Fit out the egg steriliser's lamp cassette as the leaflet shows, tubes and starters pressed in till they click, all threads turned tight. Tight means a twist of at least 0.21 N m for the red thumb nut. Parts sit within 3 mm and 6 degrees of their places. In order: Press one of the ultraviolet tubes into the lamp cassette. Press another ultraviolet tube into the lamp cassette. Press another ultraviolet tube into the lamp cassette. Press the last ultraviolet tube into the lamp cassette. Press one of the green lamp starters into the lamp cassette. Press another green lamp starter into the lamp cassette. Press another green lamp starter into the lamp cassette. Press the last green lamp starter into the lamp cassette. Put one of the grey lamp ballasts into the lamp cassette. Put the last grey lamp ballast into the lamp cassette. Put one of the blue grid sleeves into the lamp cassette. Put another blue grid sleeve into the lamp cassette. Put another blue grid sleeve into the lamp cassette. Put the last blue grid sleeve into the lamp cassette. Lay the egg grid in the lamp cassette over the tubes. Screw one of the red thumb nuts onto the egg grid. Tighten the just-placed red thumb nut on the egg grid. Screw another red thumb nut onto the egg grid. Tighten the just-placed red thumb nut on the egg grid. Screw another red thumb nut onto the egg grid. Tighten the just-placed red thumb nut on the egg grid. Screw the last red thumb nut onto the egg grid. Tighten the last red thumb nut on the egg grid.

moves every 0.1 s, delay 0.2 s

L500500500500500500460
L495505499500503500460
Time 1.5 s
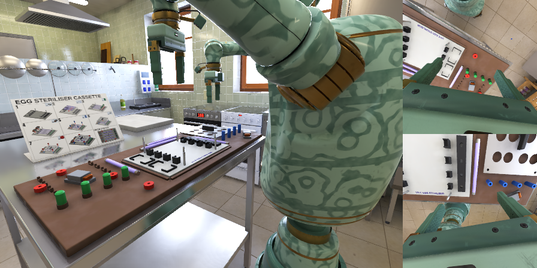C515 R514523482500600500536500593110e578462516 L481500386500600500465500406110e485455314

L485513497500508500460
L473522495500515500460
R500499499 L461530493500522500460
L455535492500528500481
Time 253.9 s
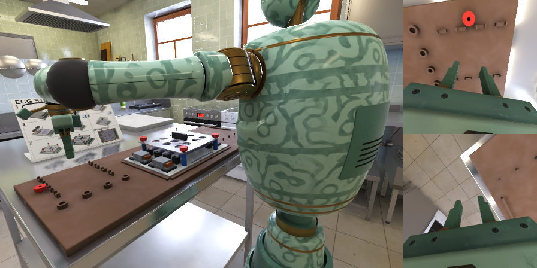C515 R578542547500600501415500447034e642484511 L395553393500600501439500580044e445499343

L480510477500488501500
L490505489499494501500
hold
L500500500
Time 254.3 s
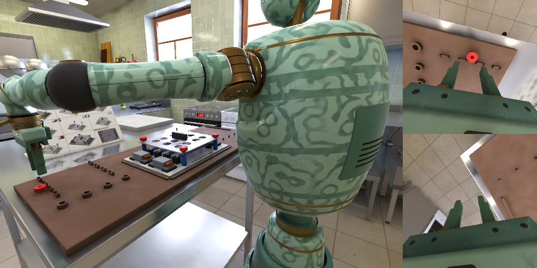C515 R578542547500600501415500447034e642484511 L382559378500600501418499557044e445501343

L500500500
hold
L500500501500501500504
L500507502
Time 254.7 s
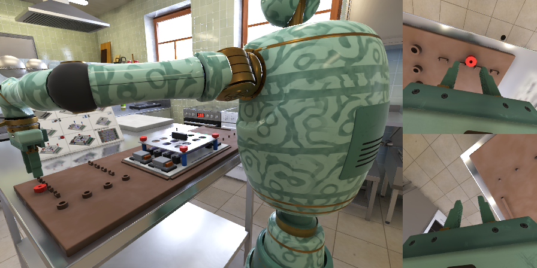C515 R578542547500600501415500447034e642484511 L382560378500600500418500557044e445501343

L500515503
L499524503
L499527502
L500524500
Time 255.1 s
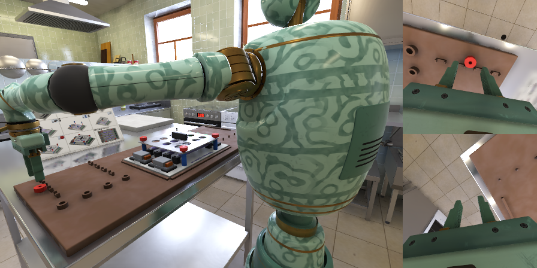C515 R578542547500600501415500447034e642484511 L381564379500600500418500558048e445502344

L501518500
L501509500501501500500
L500502500
hold
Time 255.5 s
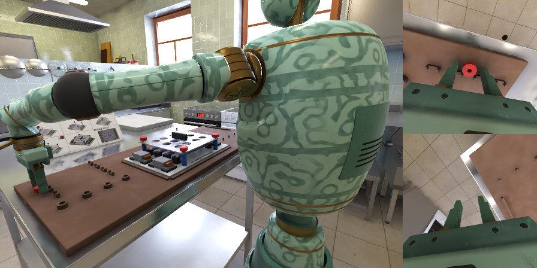C515 R578542547500600501415500447034e642484511 L381573379500600500418500558048e444505347

hold
L500499500500500500460
L500499500500500500460
L500500500500500500470
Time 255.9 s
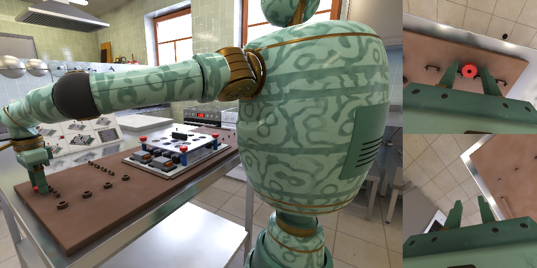C515 R578542547500600501415500447034e642484511 L381573379500600501419499558045e444505347

hold
L501498499
L501487500500499500500
L503475502500497500500
L508469508500492500500
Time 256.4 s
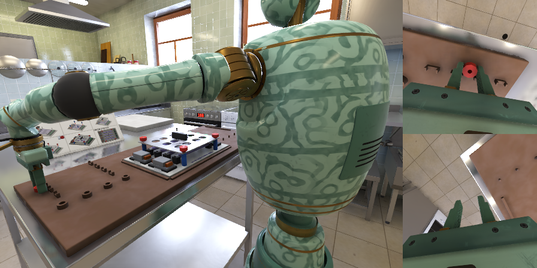C515 R578542547500600501415500447034e642484511 L381573379500600501419500558028e444505347

L515469516500486500500
L524472527500481500500
L532475536500477499500
L538480542500473499500
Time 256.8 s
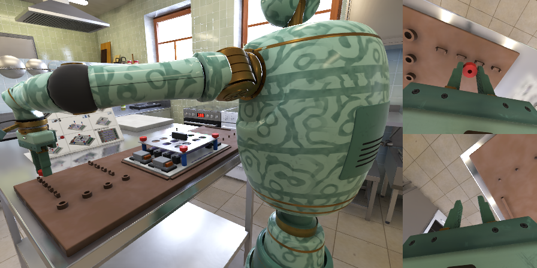C515 R578542547500600501415500447034e642484511 L385560384499600501411499546028e445501344

L541485545500470499500
L542489547500468499500e495498514
L542491548500467499500e495500518
L542491548501465499500
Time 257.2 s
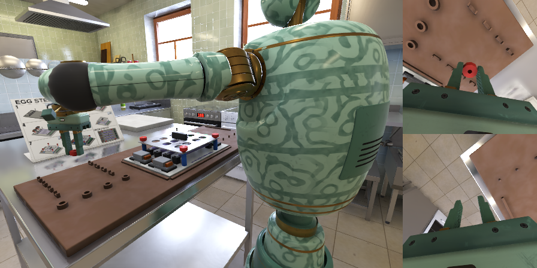C515 R578542547500600501415500447034e642484511 L400553402499600500400499508028e445500344

L543494548500464499500
L543495548500464499500
L543496548500464500500
L543497547501464500500
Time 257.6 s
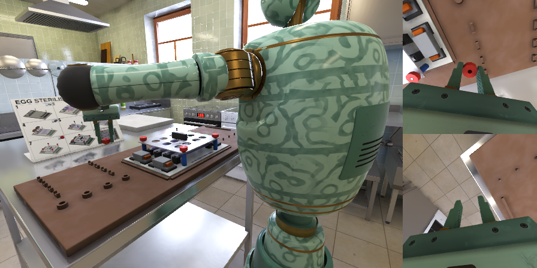C515 R578542547500600501415500447034e642484511 L416550423499600500409499459028e442501354

L543497547501463500500
L542498547501464500500
L542498547501465500500
L542499547501466499500
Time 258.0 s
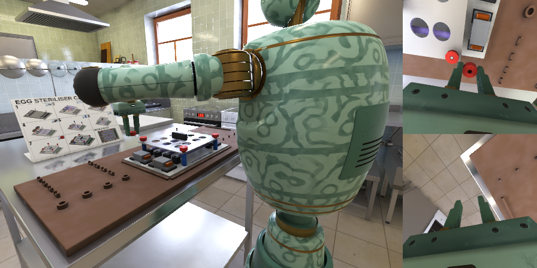C515 R578542547500600501415500447034e642484511 L433549443499600500441499419028e440501370

L542499547501466499500
L542500547500468500500
L542500547500470500500
L541500546501472500500
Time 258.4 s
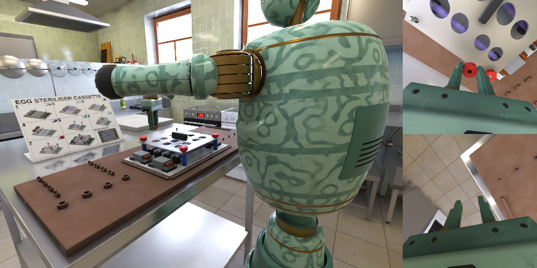C515 R578542547500600501415500447034e642484511 L449549464500600500486500401028e442498390

L538501543501475500500
L530501534501481500500
L521501523501487500500
L510500512
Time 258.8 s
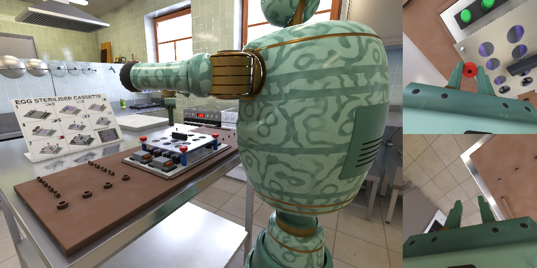C515 R578542547500600501415500447034e642484511 L465549483500600499523499403028e450495411

L503500503501498500500
hold
L500499499
L500500500
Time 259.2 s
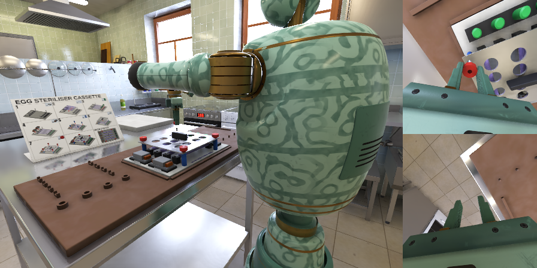C515 R578542547500600501415500447034e642484511 L469549488500600500531500405028e454494418

L500505500
L501510500
L501511499
L500510499
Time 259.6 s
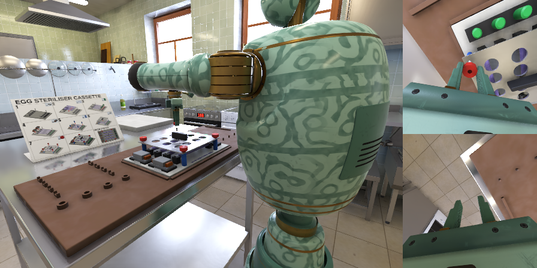C515 R578542547500600501415500447034e642484511 L469552488500600500531500405028e454495418

L500509499
L500508500
hold
hold
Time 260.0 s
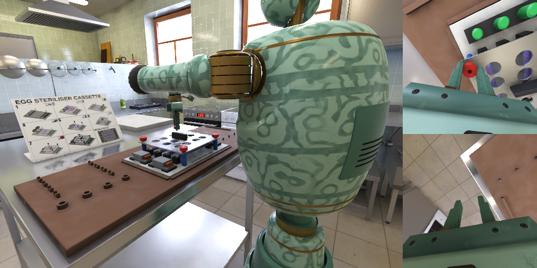C515 R578542547500600501415500447034e642484511 L469556488500600500531500405028e454498418

L500500500
hold
L500500500500504500500
L500500500500524500500
L500500500501546500500
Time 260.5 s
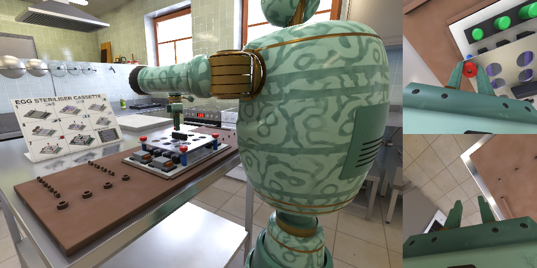C515 R578542547500600501415500447034e642484511 L469556488500600500531500405028e454498418

L500500499501558500500
L500500499500560500500
L500500499500559500500
L500500499500560500500
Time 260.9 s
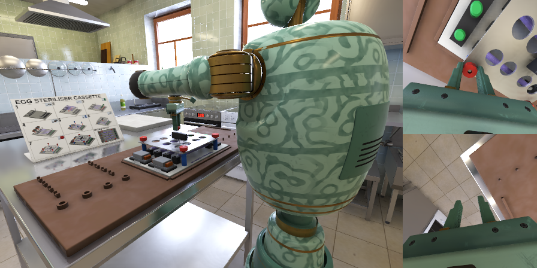C515 R578542547500600501415500447034e642484511 L469556488499600500458500409028e454502417

L500500499500560500500
L500500499500560500500e503516500
L500500499500560500500
L500500499500560500500
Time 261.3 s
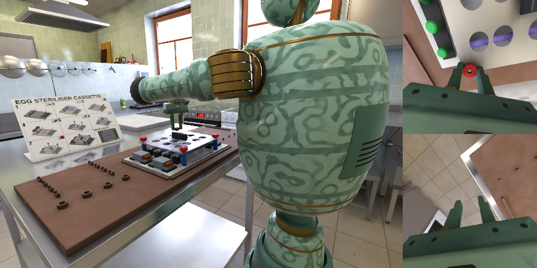C515 R578542547500600501415500447034e642484511 L469556488499600500407500463028e454506417

L500500499500560500500
L500500499500560500500
L500500499500560500500e505515502
L500500499500559500500
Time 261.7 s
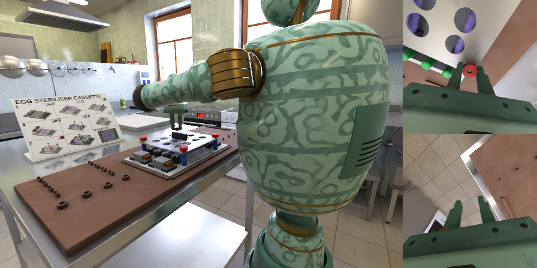C515 R578542547500600500415500447034e642484511 L468556488500600501411499546028e456512417

L500500499500560500500
L500500500500560500500
L500500500500560501500e508514503
L500500500500559501500
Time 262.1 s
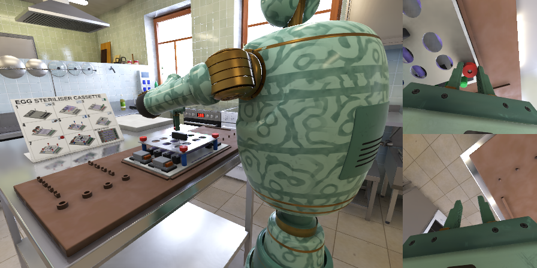C515 R578542547500600501415500447034e642484511 L468556488500600500477500597028e458517418

L500500500500560500500
L500500500500560500500e504506501
L500500500500560501500e501502500
L500500500500560501500e501500500
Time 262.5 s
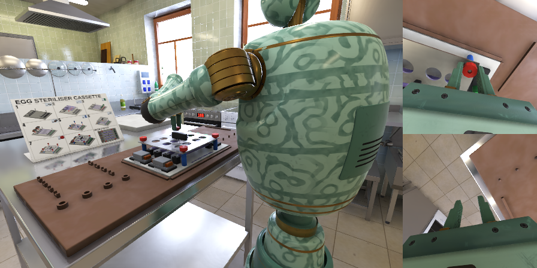C515 R578542547500600501415500447034e642484511 L468556488500600500559500581028e461522419

L500500500500560500500e501500500
L500500500500560501500e499499500
L500500500500560501500
L500500500500560500500
